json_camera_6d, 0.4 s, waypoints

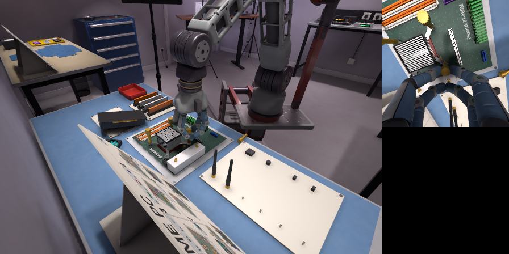R 0 18 593, 0 81 59, 91 -24 33, 12, tips 18 -13 146, 18 14 146, -18 6 143, -18 -6 143. Base. Camera 439, -1 -81 -59
{"arm": {"position": [0.000, 0.018, 0.593], "rotation": [-0.414, -0.532, 0.739, 0.910, -0.244, 0.334], "gripper": 0.012, "thumb": [0.018, -0.013, 0.146], "index": [0.018, 0.014, 0.146], "middle": [-0.018, 0.006, 0.143], "ring": [-0.018, -0.006, 0.143]}, "base": [0.000, 0.000, 0.000]}

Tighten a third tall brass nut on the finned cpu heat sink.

{"arm": {"position": [-0.014, 0.018, 0.593], "rotation": [0.381, -0.543, 0.748, 0.924, 0.221, -0.311], "gripper": 0.000, "thumb": [0.018, -0.001, 0.141], "index": [0.018, -0.004, 0.138], "middle": [-0.018, -0.004, 0.139], "ring": [-0.018, 0.003, 0.139]}, "base": [0.000, 0.000, 0.000]}
